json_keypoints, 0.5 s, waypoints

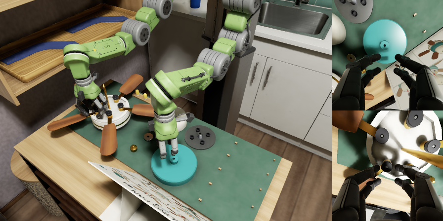R 643 3 109, 0 0 -100, -65 76 0, 32, tips 18 -24 147, 18 24 147, -18 24 147, -18 -24 147. L 534 349 140, 0 0 -100, 40 92 0, 31, tips 19 23 146, 18 -23 147, -18 -24 147, -18 23 146. Base. Camera 812 760 786, -41 -59 -69, -81 59 -3
{"right": {"points": [643.5, 2.6, 229.1, 659.9, -17.2, 109.0, 626.2, 22.6, 109.1], "thumb": [18.3, -24.1, 146.6], "index": [18.4, 24.1, 146.8], "middle": [-18.4, 24.3, 146.7], "ring": [-18.4, -23.8, 146.8]}, "left": {"points": [534.3, 348.9, 259.5, 543.9, 372.1, 139.5, 523.7, 325.7, 139.6], "thumb": [18.8, 23.4, 146.4], "index": [18.4, -23.3, 146.8], "middle": [-18.4, -23.8, 146.7], "ring": [-18.4, 22.8, 146.4]}, "base": [0.0, 0.0, 0.000]}

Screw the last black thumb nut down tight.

{"right": {"points": [639.6, 7.7, 229.0, 660.8, -7.0, 108.9, 617.1, 21.8, 109.1], "thumb": [18.8, -24.9, 147.0], "index": [18.4, 23.9, 146.1], "middle": [-18.4, 23.8, 146.0], "ring": [-18.4, -23.0, 146.9]}, "left": {"points": [533.9, 348.9, 259.1, 543.7, 372.5, 139.1, 523.1, 325.5, 139.2], "thumb": [18.8, 24.0, 147.1], "index": [18.4, -23.4, 146.7], "middle": [-18.4, -23.5, 146.7], "ring": [-18.4, 23.2, 146.5]}, "base": [-0.2, 0.1, 0.000]}
